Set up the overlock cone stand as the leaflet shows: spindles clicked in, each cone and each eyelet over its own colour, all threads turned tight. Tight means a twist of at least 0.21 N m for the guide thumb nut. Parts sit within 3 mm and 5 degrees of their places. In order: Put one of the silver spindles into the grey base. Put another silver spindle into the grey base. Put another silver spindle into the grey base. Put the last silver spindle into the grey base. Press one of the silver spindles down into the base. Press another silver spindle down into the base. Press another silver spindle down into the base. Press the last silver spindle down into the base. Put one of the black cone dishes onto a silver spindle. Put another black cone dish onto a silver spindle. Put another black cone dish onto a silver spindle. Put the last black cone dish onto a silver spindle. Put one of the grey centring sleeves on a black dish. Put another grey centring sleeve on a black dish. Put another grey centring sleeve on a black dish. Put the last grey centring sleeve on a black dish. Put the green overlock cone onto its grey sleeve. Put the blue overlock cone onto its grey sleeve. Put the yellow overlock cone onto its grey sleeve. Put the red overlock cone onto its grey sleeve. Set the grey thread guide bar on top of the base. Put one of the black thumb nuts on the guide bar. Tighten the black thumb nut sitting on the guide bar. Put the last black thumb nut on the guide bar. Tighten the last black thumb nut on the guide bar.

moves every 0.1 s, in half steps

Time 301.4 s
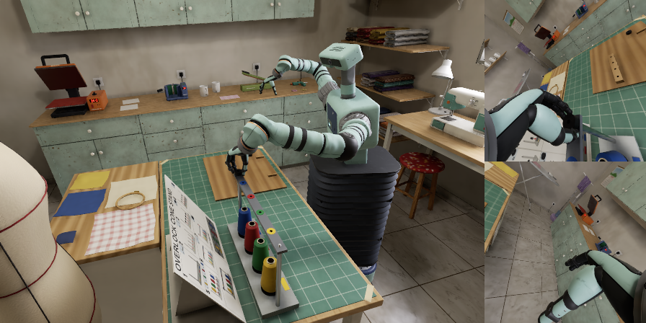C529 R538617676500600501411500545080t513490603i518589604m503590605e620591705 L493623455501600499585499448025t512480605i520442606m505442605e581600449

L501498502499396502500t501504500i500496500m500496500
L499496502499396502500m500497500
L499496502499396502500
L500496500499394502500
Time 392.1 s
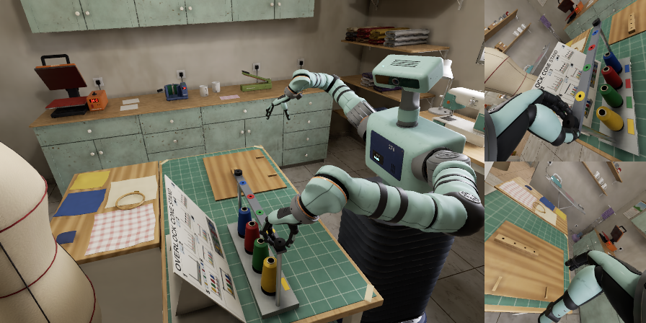C529 R540617566500600501403500524080t513490603i518589604m503590605e614591612 L519622371500600499593499463025t513479605i520443605m505441605e610598363

L502498501502396501500t500503500i500496500m500497500
L499498502500396500500
L500498500500394500500i500499500
L500496500500394500500t500502500
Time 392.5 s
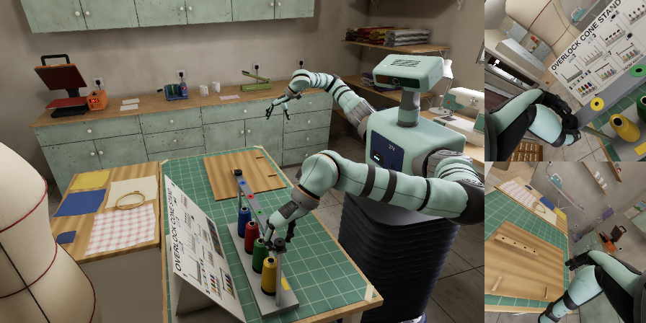C529 R540617566500600501403500524080t513490603i518589604m503590605e614591612 L519623371501600501586499550030t513482605i520439605m505438605e612591364

L500494500499394502500i500499500
L503496499497394501500i500499500
L503496499498394499500t500496500i500503500m500503500
L503496499501394498500t500494500i500505500m500505500e431474589
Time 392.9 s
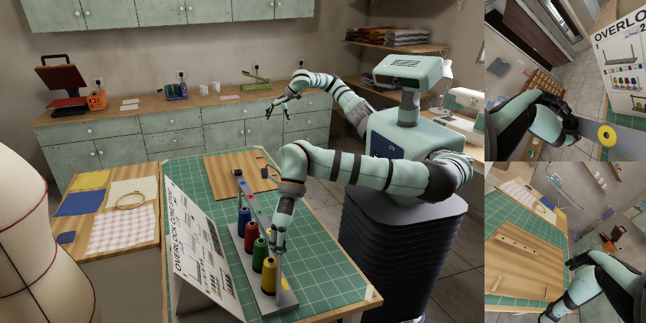C529 R540617566500600501403500524080t513490603i518589604m503590605e614591612 L519623371500600501524499597028t513481605i520440605m505440605e600586375

L503496499498402499500m500505500
L503492502498440499500t500499500
L503492502500480500500t501495499m500501499
L505496498t501492498i499502499m500503498
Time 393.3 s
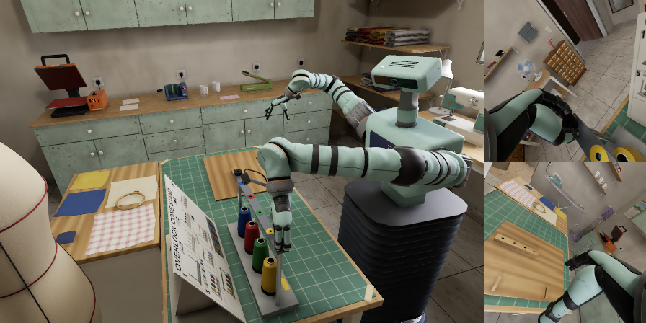C529 R540617566500600500403500524080t513490603i518589604m503590605e614591612 L518622371500600500487500599023t512478604i520443605m505442606e591583387

L506496497500500500500t501490497i499504499m500505498
L505496498
Lt500489497i500504499m500505499
L505498498500524500500t500490498
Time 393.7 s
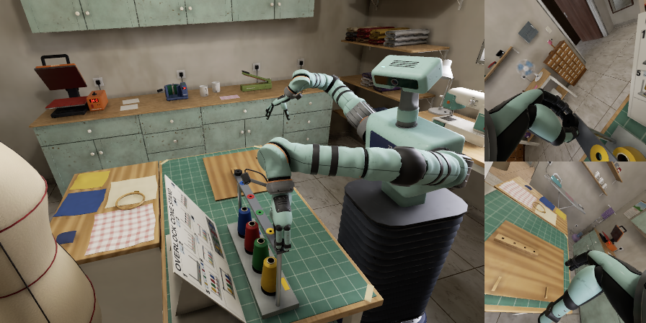C529 R540617566500600500403500524080t513490603i518589604m503590605e614591612 L518622371500600500487500599021t513477604i520444605m505443605e591583387

L505498498500568500500
L505498498501598498500
L505498498500608500500i499504499
L505498498502610501500
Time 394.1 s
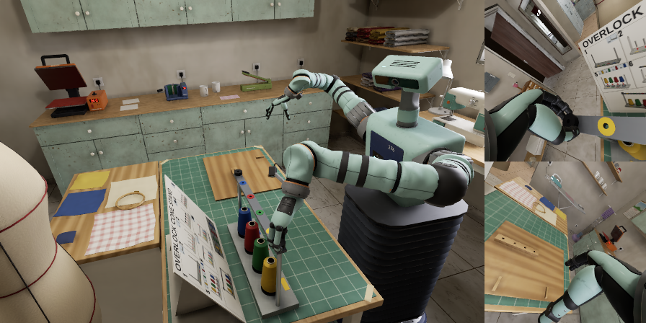C529 R540617566500600500403500524080t513490603i518589604m503590605e614591612 L519623371500600500558500581020t514476604i520444605m505443605e603586372

L504498500502610501500
L503498499500608500500
L504498500500608500500
L504498500502610501500
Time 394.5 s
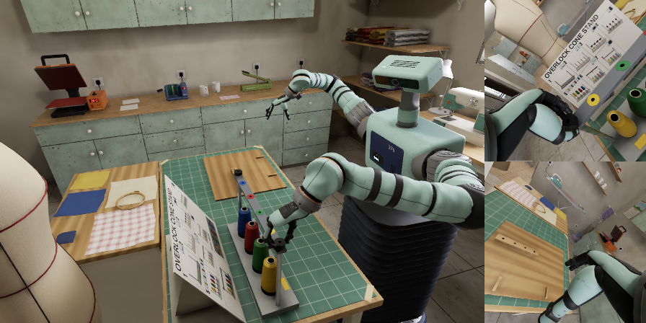C529 R540617566500600500403500524080t513490603i518589604m503590605e614591612 L519623371501600499599499513020t514476604i520443605m505443606e613593362

L503498499502610501500t498492498m500506498
L503496499502608501500
L503496499500608500500
L502498501500580500500t499496499i500503500m500503499
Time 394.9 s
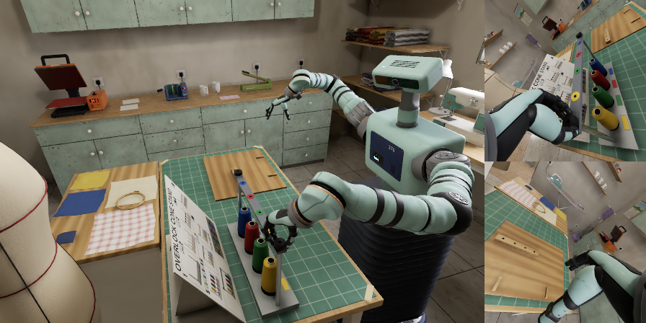C529 R540617566500600501403500524080t513490603i518589604m503590605e614591612 L519623371500600500578500438020t513476604i520444605m505443605e606600365

L503498502502528501500t501500500i500499500m500501500
L503496502500474500500t501500500m500499500
L502496501498428499500t500501500i500497500m500498500e551484467
L503498499498402499500t500501500i500497500m500497500
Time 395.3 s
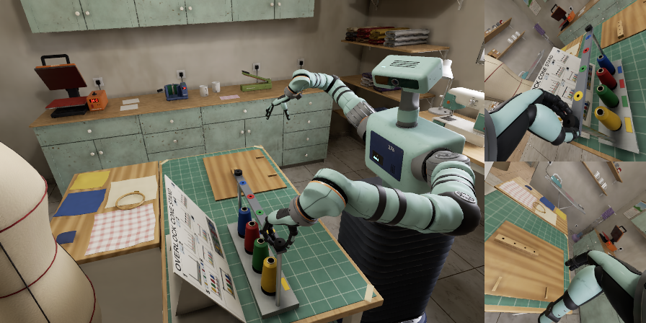C529 R540617566500600501403500524080t513490603i518589604m503590605e614591612 L519623371501600500589499455024t513478605i520442605m505442606e608599364

L504498500499396502500t500502500i500497500m500497500
L502498501499396502500t500503500i500497500m500497500
L499496502502396501500t500504500i500498500
L499496502502396501500m500499500
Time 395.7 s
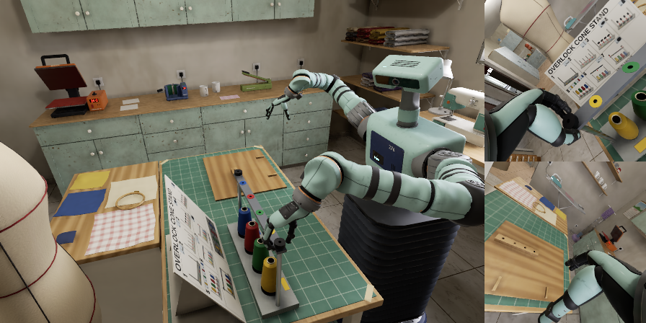C529 R540617566500600501403500524080t513490603i518589604m503590605e614591612 L519623371500600501591499541031t513481605i520438605m505438606e613592363

L500496500500394500500
L501496498500394500500
L503496499498394499500
L503496499498394499500t500494500i500504500m500506500
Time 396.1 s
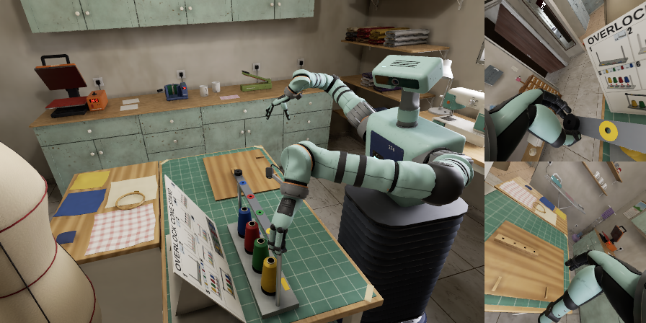C529 R540617566500600501403500524080t513490603i518589604m503590605e614591612 L519623371500600501534499594032t513482605i520438605m505438606e602586373

L502496501498394499500
L503494502498418499500t500494500i500504500m500506500
L503494502498462499500t501500499i500504500
L504498498500516500500t502496499i499500500m500502499
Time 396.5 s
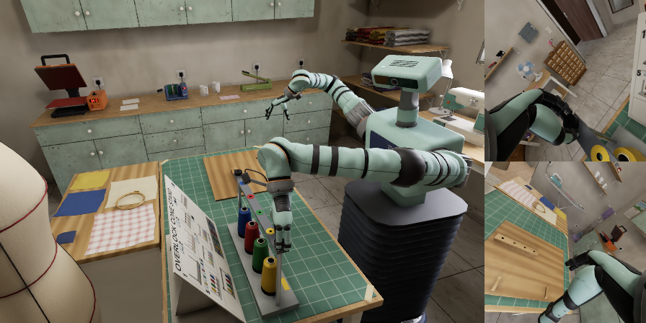C529 R540617566500600500403500524080t513490603i518589604m503590605e614591612 L518622371500600500487500599024t512479605i520443605m505443606e591584387

L505500496500568500500t501493498i500501499m500504498e541502440
L505500498501598498500t501488497i499503499m500505497
L504498500501608498500t500488497m500504498
L503498499502608501500
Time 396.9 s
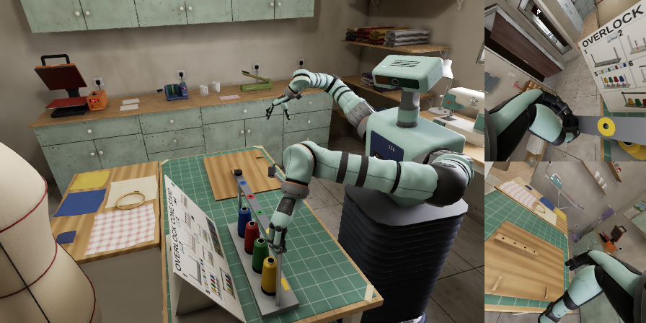C529 R540617566500600500403500524080t513490603i518589604m503590605e614591612 L519623371501600500558500582021t514477604i519443605m505444605e603586372

L503496499502610501500t499491498m500505499
L503496499502610501500t498491498
L503496499502608501500e530528471
L503496499502610501500
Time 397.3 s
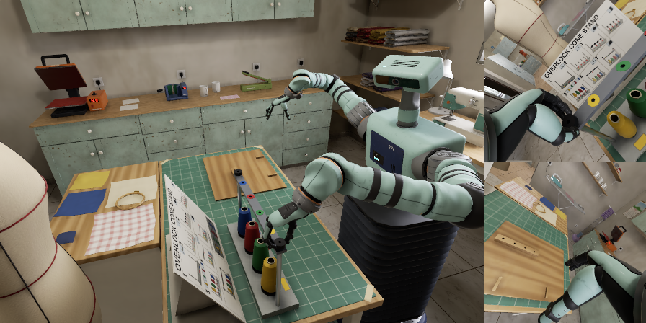C529 R540617566500600500403500524080t513490603i518589604m503590605e614591612 L519623371501600500599499513021t513477604i519443605m505443605e613593362

L503496499502610501500
L503498499502608501500
L503496499502608501500
L503496502501580503500t499495499i500502500m500503499
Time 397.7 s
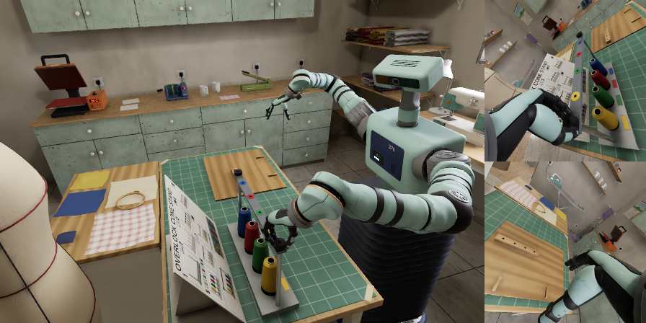C529 R540617566500600501403500524080t513490603i518589604m503590605e614591612 L519623371500600500579500438021t513477604i519443605m505443606e606599365

L502498504501530503500t500501500i500501500m500501500
L502496501500474500500i500499500m500499500
L503496499501428498500t500501500i500497500m500498500
L504498500500404500500t500501500i500497500m500497500
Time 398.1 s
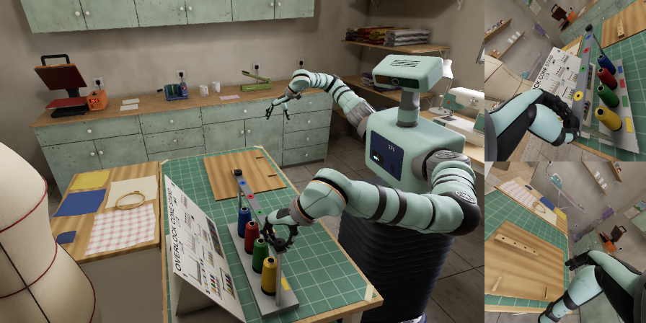C529 R540617566500600500403500524080t513490603i518589604m503590605e614591612 L519623371501600500593499464025t513479604i520441605m505441606e608599364

L503498502500396500500t500502500i500497500m500497500
L502496501502396501500t500503500i500497500m500497500e515460502
L500496500502396501500i500499500
L500498500500394500500t500502500
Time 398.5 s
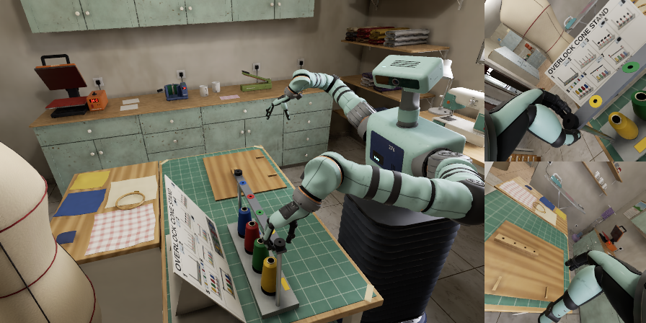C529 R540617566500600501403500524080t513490603i518589604m503590605e614591612 L519623371501600501591499541030t513481604i520439605m505438606e613591363

L500496500500394500500
L500494500500394500500t500501500m500500499
L502496501498394499500t500501500i500499500
L503496499498394499500t500495500i500504500m500506499
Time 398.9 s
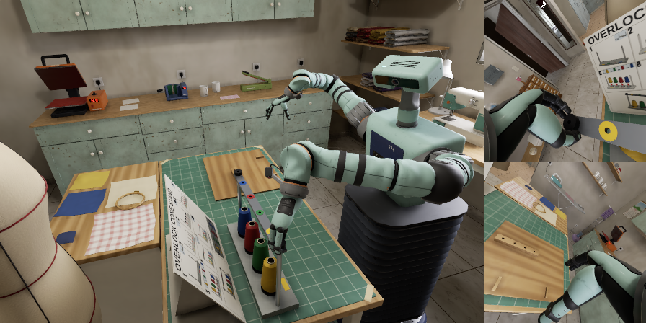C529 R540617566500600501403500524080t513490603i518589604m503590605e614591612 L519623371500600501533499594031t513482604i520439605m505438605e602585373

L503496499498396499500t500495500m500505500
L503496502498420499500
L503496502498462499500t501499500
L503498499500490500500t502496499
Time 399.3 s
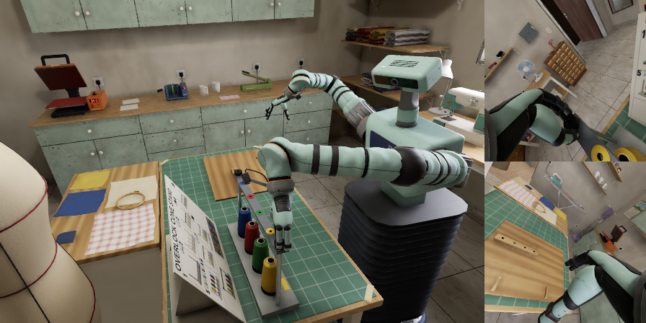C529 R540617566500600500403500524080t513490603i518589604m503590605e614591612 L519622371500600499487501599024t512480605i520443605m505443605e591583387

L504498498t502492498i500502499m500502499
Lt501491498i500503499m500503499
Lt501493498m500502499
L504498498500508500500t501491498m500502499
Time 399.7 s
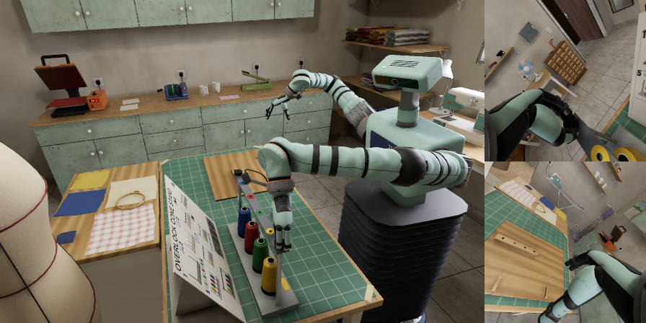C529 R540617566500600500403500524080t513490603i518589604m503590605e614591612 L519622371500600500487500599022t513478604i520444605m505444605e591583387

L504498498500546500500t501491498i500503500m500503499
L504498498503586499500
L505498496503604499500t500490498i499504499m500504499
L504498498500608500500e565524426
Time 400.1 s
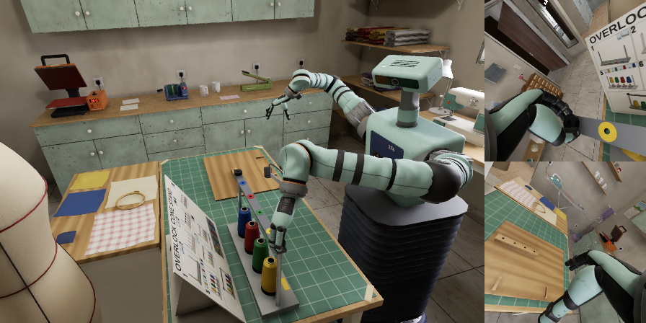C529 R540617566500600500403500524080t513490603i518589604m503590605e614591612 L519623371500600500549500587021t513478604i520444605m505444604e601585374

L501498498500610500500
L501498498502610501500
L503498499502610501500
L503498499502610501500
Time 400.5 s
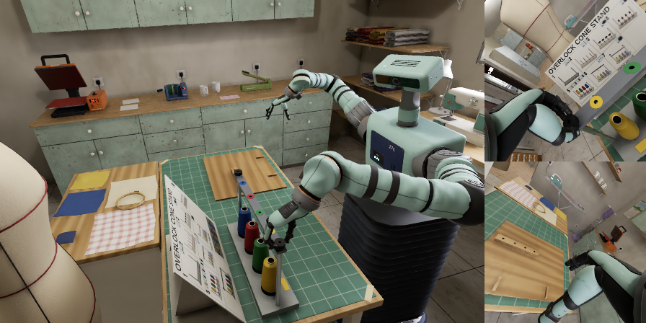C529 R540617566500600500403500524080t513490603i518589604m503590605e614591612 L519623371501600500597499523021t513477604i519444605m505444605e612592363

L503498499502610501500
L503498499502608501500
L502498501502608501500
L502498501502600501500t499493498i500504499m500503499
